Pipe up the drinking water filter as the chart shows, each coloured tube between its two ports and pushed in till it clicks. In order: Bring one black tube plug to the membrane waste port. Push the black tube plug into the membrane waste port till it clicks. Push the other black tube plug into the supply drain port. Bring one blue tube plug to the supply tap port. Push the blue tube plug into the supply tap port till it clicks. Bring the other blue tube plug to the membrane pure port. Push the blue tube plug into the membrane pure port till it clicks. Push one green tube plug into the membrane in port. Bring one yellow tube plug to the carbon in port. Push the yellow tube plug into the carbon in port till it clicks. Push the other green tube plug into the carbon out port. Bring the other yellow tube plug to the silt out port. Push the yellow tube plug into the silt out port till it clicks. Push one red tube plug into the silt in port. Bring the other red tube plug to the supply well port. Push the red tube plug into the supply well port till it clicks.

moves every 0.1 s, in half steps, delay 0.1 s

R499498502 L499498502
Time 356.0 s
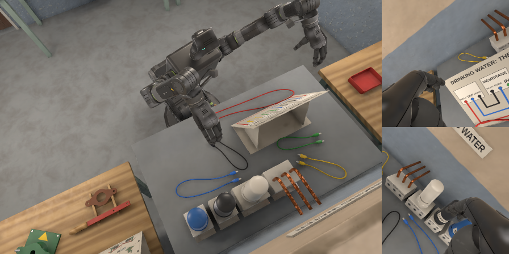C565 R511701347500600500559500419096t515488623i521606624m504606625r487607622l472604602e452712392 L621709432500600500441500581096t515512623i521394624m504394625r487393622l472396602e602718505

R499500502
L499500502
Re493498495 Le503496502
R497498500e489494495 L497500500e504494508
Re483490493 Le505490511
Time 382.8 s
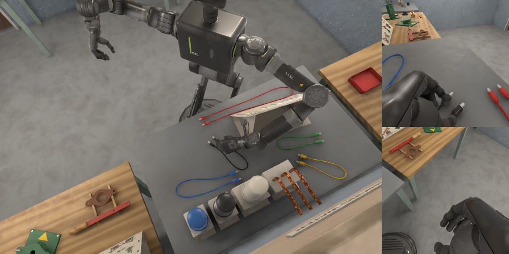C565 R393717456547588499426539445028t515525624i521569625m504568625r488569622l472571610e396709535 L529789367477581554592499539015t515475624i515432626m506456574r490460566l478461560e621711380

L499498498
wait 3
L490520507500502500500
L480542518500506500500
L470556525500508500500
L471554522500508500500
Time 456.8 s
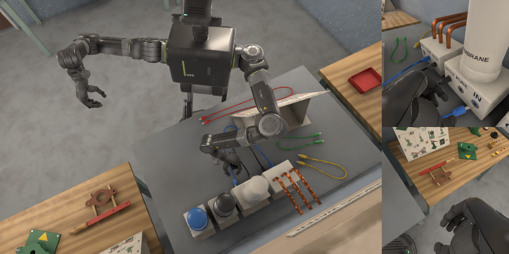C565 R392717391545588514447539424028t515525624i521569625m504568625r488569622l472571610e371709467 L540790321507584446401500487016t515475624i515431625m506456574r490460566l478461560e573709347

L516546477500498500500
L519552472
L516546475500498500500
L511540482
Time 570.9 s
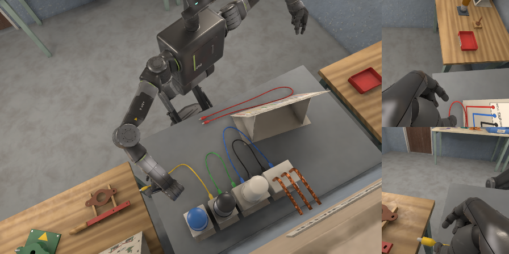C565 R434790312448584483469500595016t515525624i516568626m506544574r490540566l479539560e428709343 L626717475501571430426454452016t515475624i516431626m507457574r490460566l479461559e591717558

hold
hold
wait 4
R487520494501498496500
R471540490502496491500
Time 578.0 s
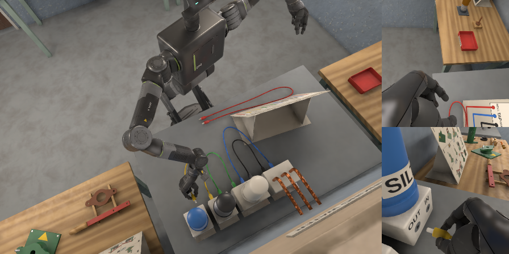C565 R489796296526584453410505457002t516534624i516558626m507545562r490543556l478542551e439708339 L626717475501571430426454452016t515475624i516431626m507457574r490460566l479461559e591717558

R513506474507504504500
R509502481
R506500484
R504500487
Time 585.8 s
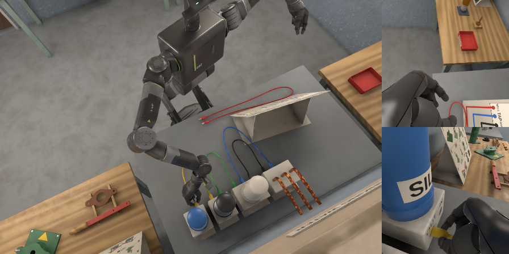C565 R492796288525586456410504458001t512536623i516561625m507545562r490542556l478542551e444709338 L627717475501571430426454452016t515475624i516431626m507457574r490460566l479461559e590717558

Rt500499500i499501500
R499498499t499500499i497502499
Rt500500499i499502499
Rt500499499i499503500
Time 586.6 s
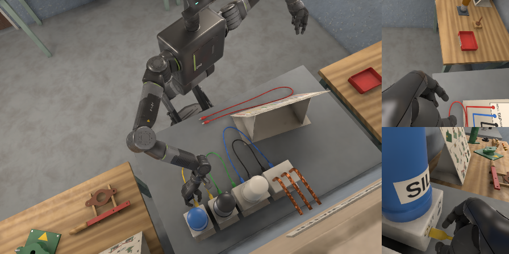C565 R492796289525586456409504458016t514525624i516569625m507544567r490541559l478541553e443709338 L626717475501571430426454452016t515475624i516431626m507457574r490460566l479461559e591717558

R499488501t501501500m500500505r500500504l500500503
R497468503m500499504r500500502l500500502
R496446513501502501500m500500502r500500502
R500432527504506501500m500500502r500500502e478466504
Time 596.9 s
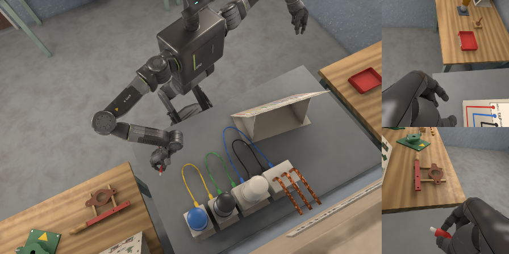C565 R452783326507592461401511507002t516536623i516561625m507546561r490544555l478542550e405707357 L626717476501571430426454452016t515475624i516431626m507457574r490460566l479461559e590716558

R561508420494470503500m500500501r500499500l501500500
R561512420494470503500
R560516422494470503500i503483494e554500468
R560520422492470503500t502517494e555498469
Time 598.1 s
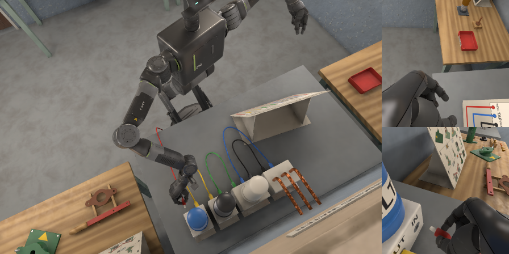C565 R477795290525588459410506457001t517536623i516560624m507545563r489543556l478542551e428710343 L626717475501571430426454452016t515475624i516431626m507457574r490460566l479461559e590716558

Rt502520492i504479491m500501498r500501498
Rt502516494i503483493
Ri503482493m499500500r500499500l501500500
R501500499
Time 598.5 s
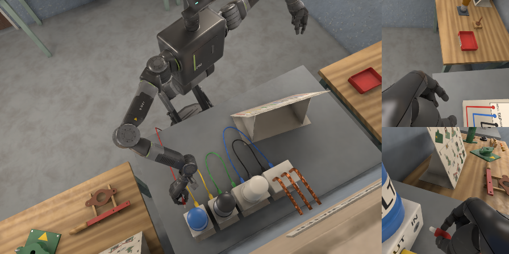C565 R477795290525588459410506458003t517535624i516561625m507546561r490544555l477542550e428710343 L626717475501571430426454452016t515475624i516431626m507457574r490460566l479461559e590716558

hold
hold
hold
hold
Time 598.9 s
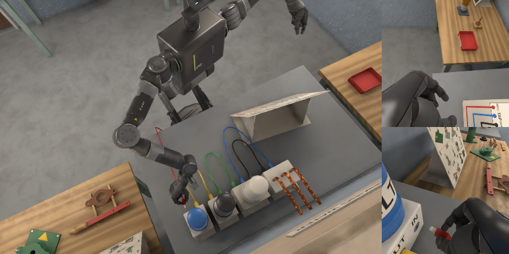C565 R477795290525588459410506458003t517535624i516561625m506545562r490543555l478542550e428710343 L626717475501571430426454452016t515475624i516431626m507457574r490460566l479461559e590716558

hold
hold
Rt501517494m500500501
hold
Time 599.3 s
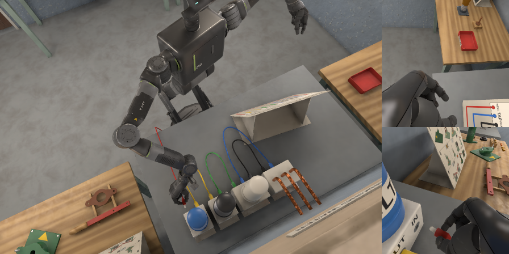C565 R477795290525588459410506458003t517535624i516561625m506545562r490543555l478542550e428710343 L626717475501571430426454452016t515475624i516431626m507457574r490460566l479461559e590716558

hold
hold
hold
hold
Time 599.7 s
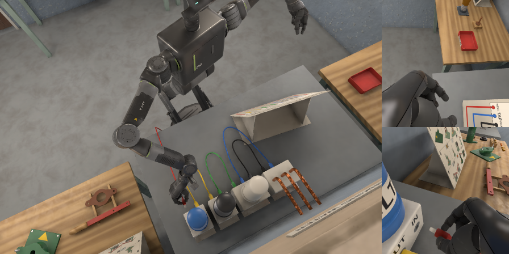C565 R477795290525588459410506458003t515535624i516561625m506545562r490543555l478542550e428710343 L626717475501571430426454452016t515475624i516431626m507457574r490460566l479461559e590716558

hold
hold
R503500494500492500500
R507500490500486500500
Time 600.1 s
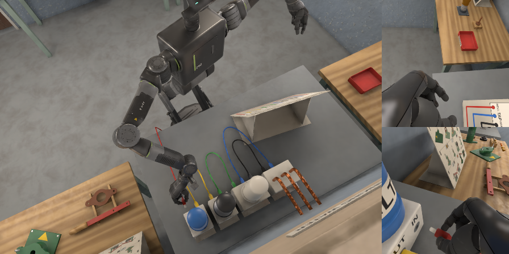C565 R477795290525588459410506457003t515535624i516561625m506545562r490543555l478542550e428710343 L626717475501571430426454452016t515475624i516431626m507457574r490460566l479461559e590716558

R506502487501482501500
R506500487501482501500
R504500490
R501498493500494500500
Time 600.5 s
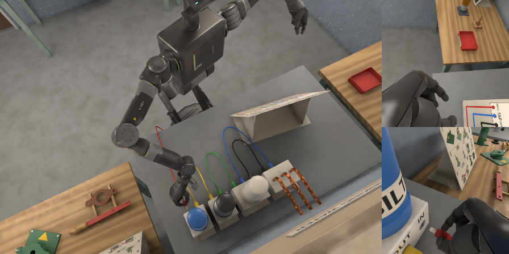C565 R479796288529588463415506447003t515535624i516561625m506545562r490543555l478542550e427710344 L626717475501571430426454452016t515475624i516431626m507457574r490460566l479461559e590716558

R501500499
hold
hold
hold
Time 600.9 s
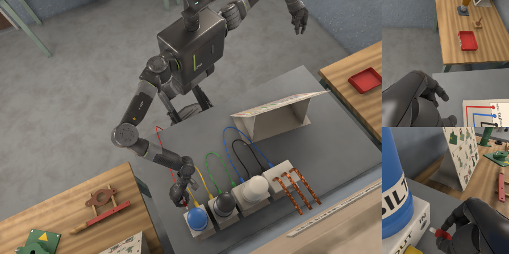C565 R479796288530588463416506446003t515535624i516561625m506545562r490543555l478542550e426710344 L626717475501571430426454452016t515475624i516431626m507457574r490460566l479461559e590716558

R503500494501504501500
R507500490501506501500
R508500485
R508500485
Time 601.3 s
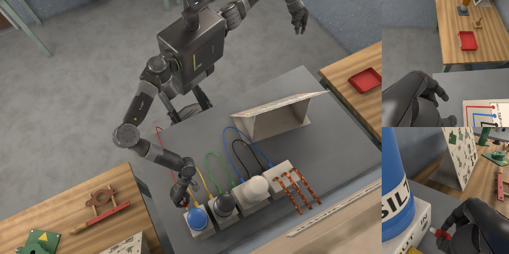C565 R479796287528589463415506448003t515535624i516561625m506545562r490543555l478542550e427710343 L626717475501571430426454452016t515475624i516431626m507457574r490460566l479461559e590716558

R508498485
R506498487
R506498487
R505500488
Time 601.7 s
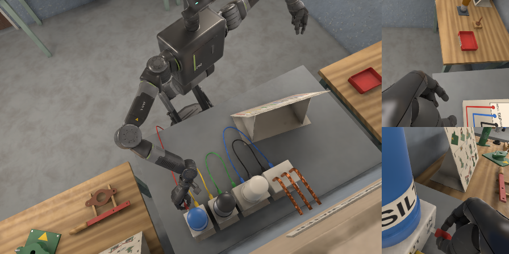C565 R481796284528589463415506448003t515535624i516561625m506545562r490543555l478542550e429710342 L626717475501571430426454452016t515475624i516431626m507457574r490460566l479461559e590716558

hold
R503498494t502519493i503480492
Rt503523491i504476490
Rt504527488i506473487
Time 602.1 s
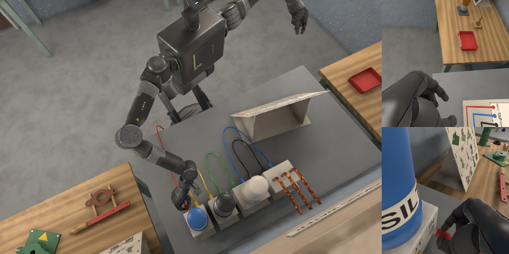C565 R481796283528589463415506448002t514535624i516560624m506545562r490543555l478542550e430711342 L626717476501571430426454452016t515475624i516431626m507457574r490460566l479461559e590716558

Rt505531485i506469484
Rt506534482i505465480
Rt506532484i507467482
Rt506533483i507466481
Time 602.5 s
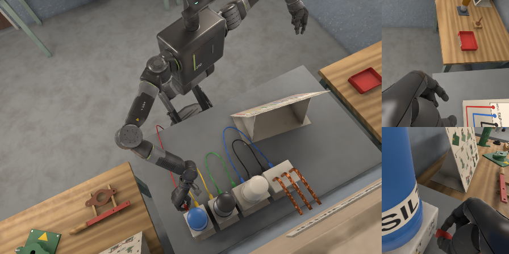C565 R481796283528589463414506449001t514537623i516560624m506545562r490543555l478542550e430710342 L626717476501571430426454452016t515475624i516431626m507457574r490460566l479461559e590716558

Rt507536479i508463477
R507500493
R512500487t507536480
R515500484
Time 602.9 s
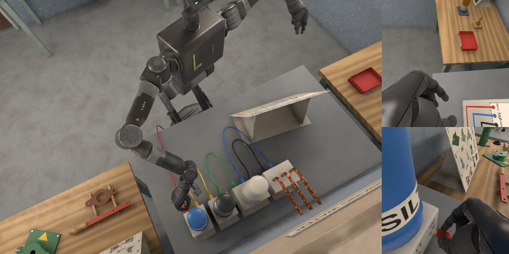C565 R481796283528589463414506449000t513538623i516560624m506545562r490543555l478542550e430710342 L626717476501571430426454452016t515475624i516431626m507457574r490460566l479461559e590716558

R519500482e519496493
R520500481
R523500478
R522502479t511537479i508464479
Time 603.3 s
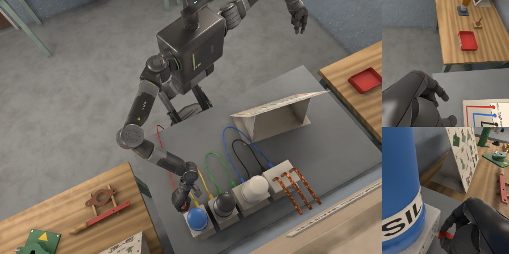C565 R482795281528588463414506449000t511545620i518549620m506545562r490543555l478542550e433710341 L626716476501571430426454452016t515475624i516431626m507457574r490460566l479461559e590716558

R507504490501500501500t511528484i505478486
R508494494t505484509i495522512m500498512r500497511l501497509
R510494492t505487509i496520512
R509498490i496517510
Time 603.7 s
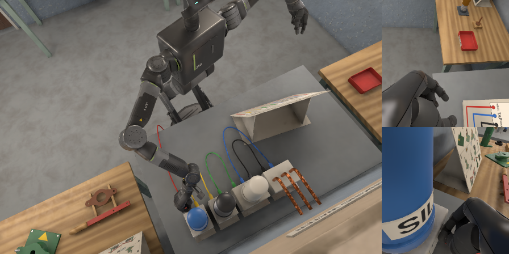C565 R484795280528589464415506448000t509550619i519540617m506543569r490540561l478540555e435710341 L626717476501571430426454452016t515475624i516431626m507457574r490460566l479461559e590716558

Rt507492504i497513508
R506506484t507494503i498512507
Ri499510506
R500504494500500500500t507499501i499510504m500500498r500501498l500500499
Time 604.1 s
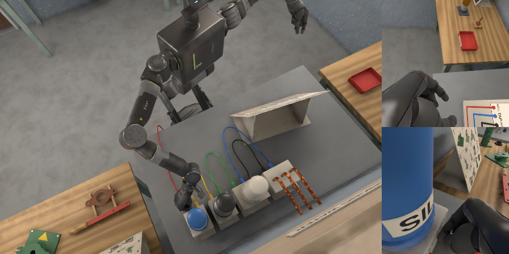C565 R484795280528589464415506448000t508547622i519540620m506543574r490540566l479539559e435710341 L626717476501571430426454452016t515475624i516431626m507457574r490460566l479461559e590716558

Rm500500497r500500497l500500498
R501502493t506501500i500509503m500500497l501500497
Rt506500501i500509504m500500497r500500497
Rm500500497l500501498
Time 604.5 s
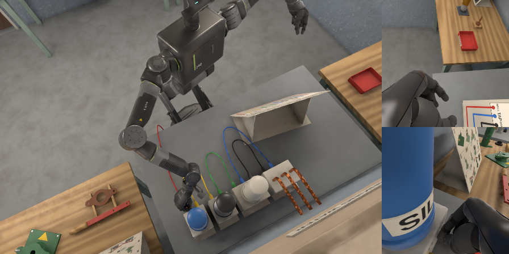C565 R484795281528589464415506448000t508548622i519541621m506544571r490540563l479539557e434710341 L627717476501571430426454452016t515475624i516431626m507457574r490460566l479461559e590716558

Rt505499501i500509504r500501498
E489504
Ri501509504m500500499r500501499 E464514
Rt504499501 E431526
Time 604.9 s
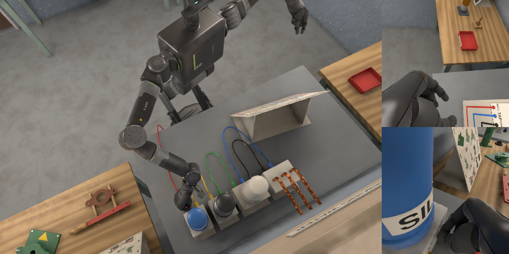C565 R484795281528589464415506448000t508548622i519541621m506544569r490541561l478540555e434710341 L626717476501571430426454452016t515475624i516431626m507457574r490460566l479461559e590716558

R502500491 E398539
E374548
Ri501509504 E362552
Rt503498500 E366550
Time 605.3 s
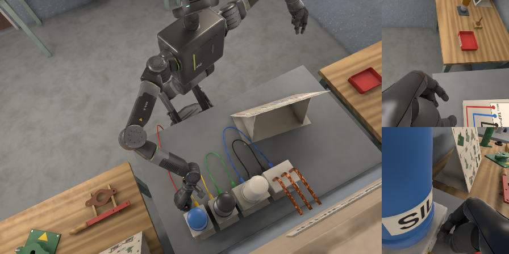C565 R484795281528589464415506448000t508548622i520541621m506544568r490541561l478540555e434710341 L626717476501571430426454452016t515475624i516431626m507457574r490460566l479461559e590716558

E385543
E416532
Ri501509504
hold
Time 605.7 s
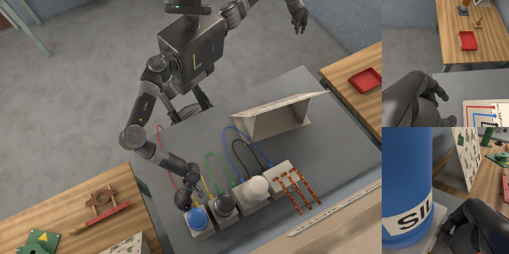C565 R484796281528589464415506448000t509548621i520541621m506544568r490541561l478540555e434710341 L626717476501571430426454452016t515475624i516431626m507457574r490460566l479461559e590716558

Rt502498501i502510504
hold
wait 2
Ri502510505
R500494500496502499500t502497501i503510505l501500500
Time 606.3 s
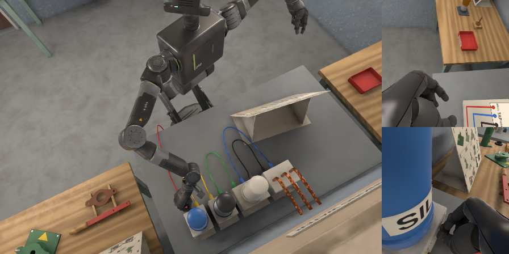C565 R484796281528589464415506448000t509548621i520541621m506544568r490541561l478540555e434710341 L626717476501571430426454452016t515475624i516431626m507457574r490460566l479461559e590716558

R488486521485506495500t501490502i502515506m500500502r500500502l501500501
R475478543476510493500t501481502i501523505m500500505r500498503l501499503
R465476561472510492500t501479502i500523503m500500506r500499505l500499504
R468478557474508494500t501485501i498515500m500500504r500499503
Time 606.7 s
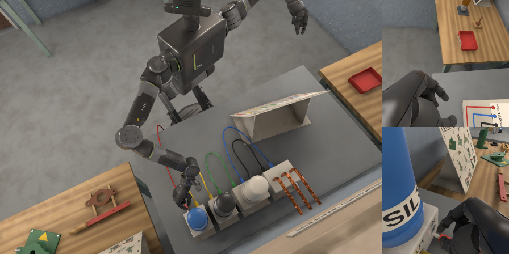C565 R482793286529584454413503451001t510535623i522559627m506543572r490540563l479539557e430710342 L627717475501571430426454452016t515475624i516431626m507457574r490460566l479461559e590716558

R481486535t502493501i498507500r500500502
R494494512493502497500t503498500i498502499
Ri498500499
Rt502500500
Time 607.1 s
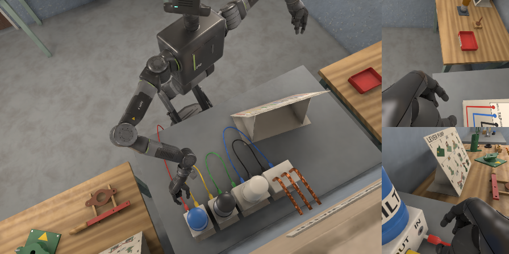C565 R478790291529578445412500453017t512525624i520569626m506543574r490540566l478539559e425711344 L626717476501571430426454452016t515475624i516431626m507457574r490460566l479461559e590716558

Ri498500500
Ri498500500
Rt501501500i498499500
R498500500i498499500
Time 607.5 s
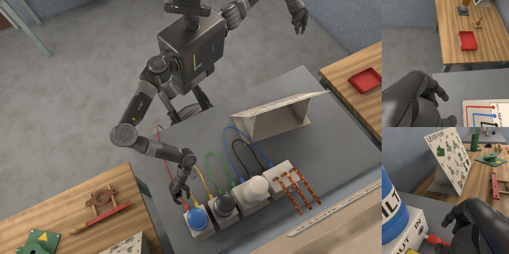C565 R478790291529578445412500453017t513524624i517569626m506543574r490540566l478539559e425711344 L626717475501571430426454452016t515475624i516431626m507457574r490460566l479461559e590716558

hold
Rt501500501
hold
R500500500
hold
R502516491
R503534479500502502500
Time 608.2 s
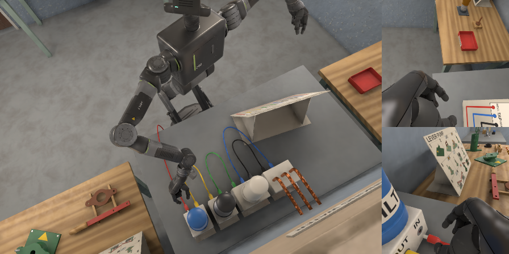C565 R478790292529578445412500453016t515525625i516569626m506543574r490540566l478539559e424711344 L626717475501571430426454452016t515475624i516431626m507457574r490460566l479461559e590716558

R504550470
R505552470
R505546476
R505538485
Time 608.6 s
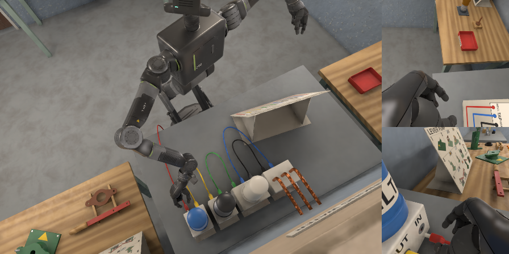C565 R478799287528579445411500454016t515525625i516569626m506543574r490540566l478539559e430714343 L626717475501571430426454452016t515475624i516431626m507457574r490460566l479461559e590716558

R502526491e519510496
R502520498e516506496
R502510500e508502498
Re504504499
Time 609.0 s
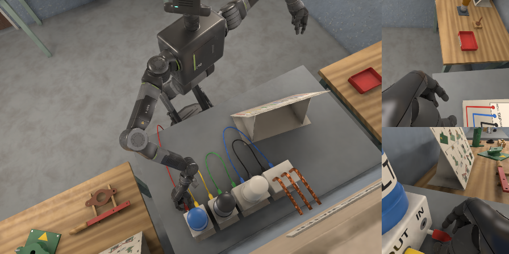C565 R479804285528579445411500454016t516525625i516569626m506543574r490540566l478539559e434716342 L626716476501571430426454452016t515475624i516431626m507457574r490460566l479461559e590716559

R500508498
Rt498505500i499495500
Ri499494500
Rt499506500i500494500
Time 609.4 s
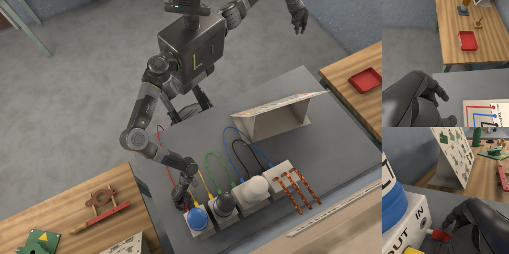C565 R479804285529578445411500454015t516526625i516568626m506543574r490540566l478539559e434717342 L626717476501571430426454452016t515475624i516431626m507457574r490460566l479461559e590716559

Rt499506499i500492499
Rt499506499i501491499
Rt498506499i500492499
Rt499500500i500497500
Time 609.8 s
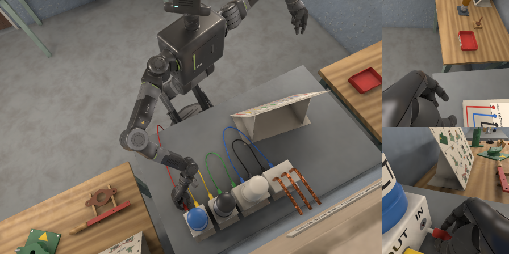C565 R479804285528578445411499454006t516532625i516562626m506543574r490540566l478539559e434717341 L626717476501571430426454452016t515475624i516431626m507457574r490460566l479461559e590716558

Rt500513496i502485495m500500499r500501499l500500499
Rt502529487i505470485m500500497r500500497l501500497
Rt505541477i509459474
Ri508461475m500500497r500500497l501501497
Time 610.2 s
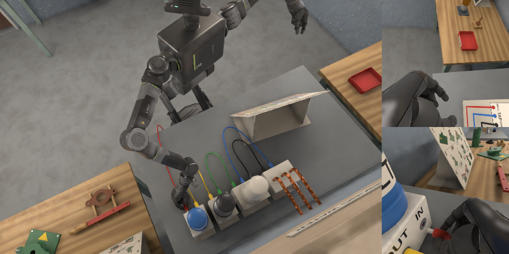C565 R479804285528578445411500454003t517534624i516560626m506544573r490540565l479539558e434717341 L626717476501571430426454452016t515475624i516431626m507457574r490460566l479461559e590716558

Rt504540477i508460475m500500497r500500497l501500498
Rm500500497r500500497l500500498
Rm500500497r500500497l500500498
hold
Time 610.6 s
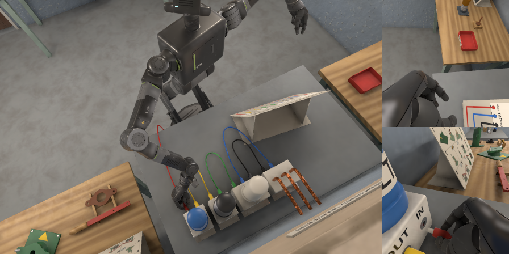C565 R479804285528578445411500454001t516535624i516560625m506544569r490540561l479539555e434717341 L626717476501571430426454452016t515475624i516431626m507457574r490460566l479461559e590716559

Rt505539478m500500497r500501497l500501498
R497498507
R493488514m500500497l500501498
R490474519
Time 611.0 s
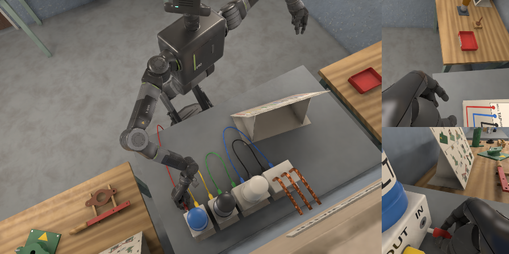C565 R479804286528579445411500454001t516535624i516560625m506544566r490541558l479541552e434717341 L626717476501571430426454452016t515475624i516431626m507457574r490460566l479461559e590716559

R490462519t504534482i508463479m500500497r500501499
R492458518t503527488i506470486r500501498l500501498
R491458516t501520493i504477491m500501498
R500472508510504500500t501518493i504479492r499501499
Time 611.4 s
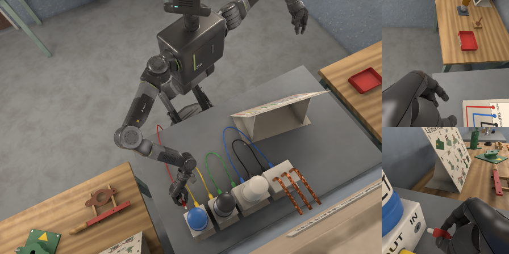C565 R477797290528579445411500454002t516535624i516560625m506544563r490542556l478542551e429714343 L626717475501571430426454452016t515475624i516431626m507457574r490460566l479461559e590716558

R506490501520508499500t501519493r499502500
R509502496520506497500
hold
Rt504520493l500500501
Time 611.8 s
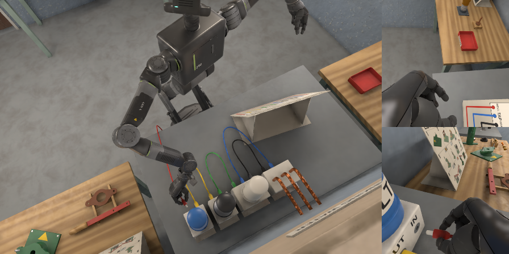C565 R477796290527584452410505457003t515534624i519559626m506545562r490543556l478542550e427711343 L626717475501571430426454452016t515475624i516431626m507457574r490460566l479461559e590716558

hold
hold
hold
Rt505521493
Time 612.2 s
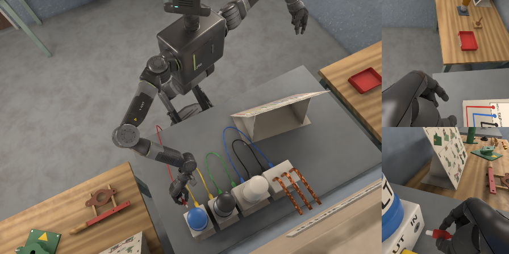C565 R477796290527584453410505457003t515534624i519559626m506545562r490543556l478542551e427711344 L626717476501571430426454452016t515475624i516431626m507457574r490460566l479461559e590716558

R502498498
R503498497
hold
hold
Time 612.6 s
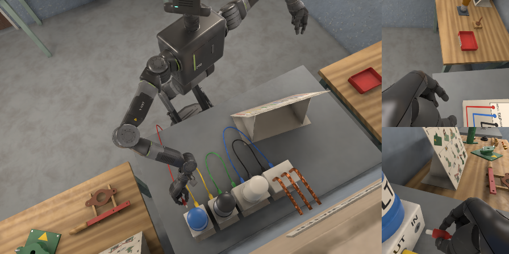C565 R478795290527584453410505457003t516534624i519559626m506545562r490543556l478542551e427711343 L626717475501571430426454452016t515475624i516431626m507457574r490460566l479461559e590716558

Rt505521492
hold
R500500500
hold
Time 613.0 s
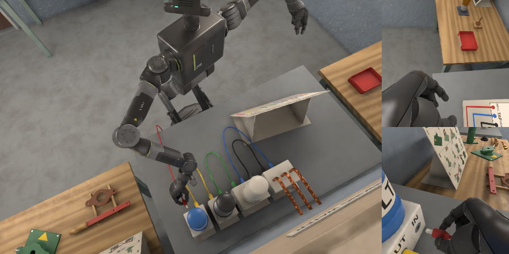C565 R478795290527584453410505457003t517534624i519559626m506545562r490543556l478542551e427711343 L626717475501571430426454452016t515475624i516431626m507457574r490460566l479461559e590716558

hold
hold
hold
hold
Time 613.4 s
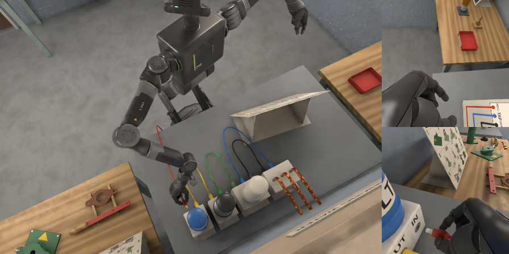C565 R478795290527584453410505457003t518534624i519559626m506545562r490543556l478542551e427711343 L626717475501571430426454452016t515475624i516431626m507457574r490460566l479461559e590716558

hold
hold
hold
hold
